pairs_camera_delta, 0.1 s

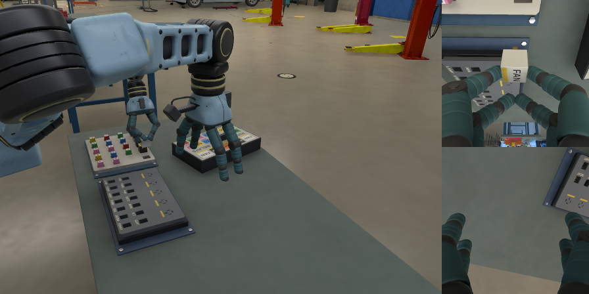R -26 20 673, -2 89 45, -68 -35 64, 112, tips 19 -66 131, 19 66 131, -19 66 131, -19 -66 131. L -244 -30 1128, 18 98 5, 90 -18 39, 23, tips 19 18 131, 19 -21 131, -19 -7 127, -19 7 127. Base. Camera 599, 2 -89 -46

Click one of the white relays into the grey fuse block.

R: position x=+1 y=+0 z=+0 rotation rx=+0.1 ry=+0.0 rz=+0.0 | L: position x=+15 y=+29 z=-56 rotation rx=-0.3 ry=+0.0 rz=+0.1 grip=-15 thumb thumb_x=+0 thumb_y=-7 thumb_z=-2 index index_x=+0 index_y=+12 index_z=-4 middle middle_x=+0 middle_y=-2 middle_z=+1 ring ring_x=+0 ring_y=+2 ring_z=+1 | base forward=+0 left=+0 turn_left=+0.0
